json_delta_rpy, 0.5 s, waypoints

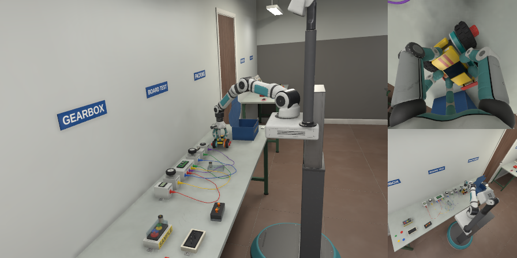R 623 -399 93, 0 -2 -100, 16 -99 2, 67, tips 0 -45 146, 32 -8 142, 31 28 144, -29 26 144, -29 -6 141. Base. Camera -58 1758 843, 38 -88 -28, -93 -37 -8

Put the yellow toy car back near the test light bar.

{"arm": {"position": {"x": -24.2, "y": 64.4, "z": 45.5}, "rotation": {"roll": 1.0, "pitch": 0.0, "yaw": -0.3}, "grip": 0.30, "thumb": {"thumb_x": 0.0, "thumb_y": 22.9, "thumb_z": -8.5}, "index": {"index_x": -10.6, "index_y": -0.1, "index_z": -3.6}, "middle": {"middle_x": -24.0, "middle_y": -18.3, "middle_z": -12.4}, "ring": {"ring_x": 24.2, "ring_y": -19.2, "ring_z": -13.8}, "little": {"little_x": 10.1, "little_y": -1.6, "little_z": -3.2}}, "base": {"forward": 0.3, "left": -0.2, "turn_left": 0.0}}
